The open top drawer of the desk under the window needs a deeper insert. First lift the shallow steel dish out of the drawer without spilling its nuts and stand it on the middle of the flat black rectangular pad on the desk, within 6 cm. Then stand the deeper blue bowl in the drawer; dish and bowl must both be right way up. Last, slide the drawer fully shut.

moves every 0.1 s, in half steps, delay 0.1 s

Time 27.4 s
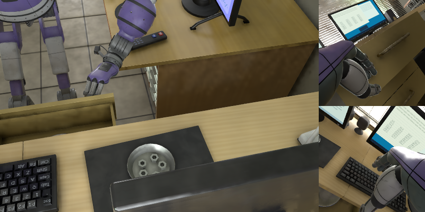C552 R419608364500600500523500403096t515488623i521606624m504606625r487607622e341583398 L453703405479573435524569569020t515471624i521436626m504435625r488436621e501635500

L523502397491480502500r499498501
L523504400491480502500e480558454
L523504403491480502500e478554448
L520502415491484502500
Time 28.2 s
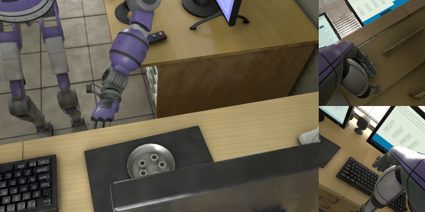C552 R419608364500600500523500403096t515488623i521606624m504606625r487607622e341583398 L462704369493564424506577564020t515471624i521436626m504435625r487436622e493657483

L504500486500498500500
L502500490
L502500490
L502500490r500497500
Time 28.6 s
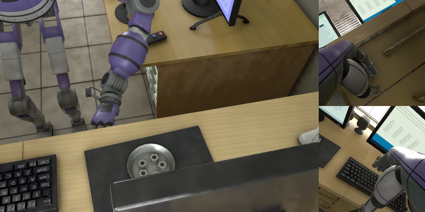C552 R419608364500600500523500403096t515488623i521606624m504606625r487607622e341583398 L462704366494564424505577564020t515471624i521436626m504435625r487436621e491659481

L502502493
L502502493
Lr499495501
hold
Lr499494502
L503500503t500505500i500495500m499492501r499488502
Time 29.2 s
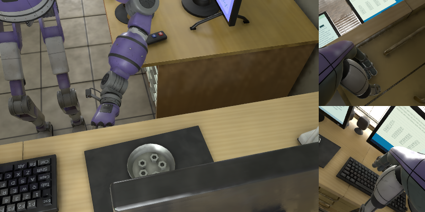C552 R418608364500600500523500403096t515488623i521606624m504606625r487607622e341583398 L463703366494564423505577563020t515471624i521436626m504437625r488437620e491659480

L504498523t500510500i500490500m499486501r500487501
L501494548t500515500i500485500m500482500r500480500
L500490575t500517500i500483500m500483500r500480499
L502488587t500518500i500482500m500484500r500483500
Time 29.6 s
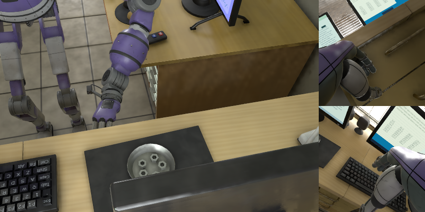C552 R419608364500600500523500403096t515488623i521606624m504606625r487607622e341583398 L463703371494564423505577564040t515480625i521426626m504424626r487423622e493657484

L502490590t500518500i500482500m500484500r500486500
L501492582498500501500t500518499i500486500m500484499r500489500
L501492567t500516498i500486498m500485499r500490500
L499494543r500493500
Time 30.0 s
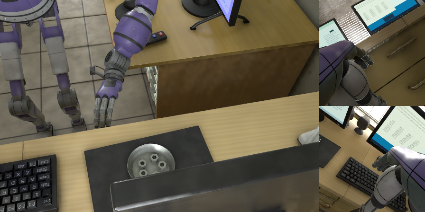C552 R419608364500600500523500403096t515488623i521606624m504606625r487607622e341583397 L464701390494564423505577564084t515502625i521403626m504403626r487403622e498647496

L498498520r500494500
Lr500496500
L500500500i500499500
hold
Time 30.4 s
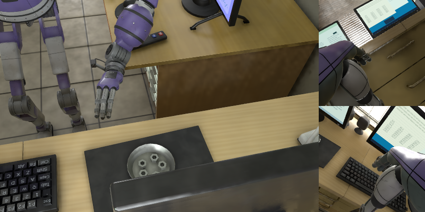C552 R419608364500600500523500403096t515488623i521606624m504606625r487607622e341583398 L464700395494564423505577563096t515512623i521395624m503394625r487394622e499643498

hold
hold
hold
hold
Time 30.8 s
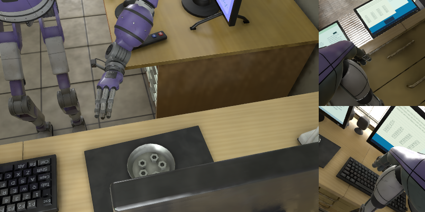C552 R419608364500600500523500403096t515488623i521606624m504606625r487607622e341583398 L464700395494564423505577563096t515513623i521394624m503394625r487393622e499643498

hold
hold
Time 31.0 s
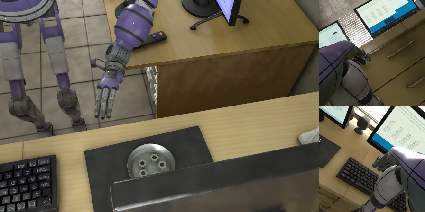C552 R419608364500600500523500403096t515488623i521606624m504606625r487607622e341583398 L464700395494564423505577563096t515513623i521394624m503394625r487393622e499643498

hold
hold
hold
hold
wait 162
done
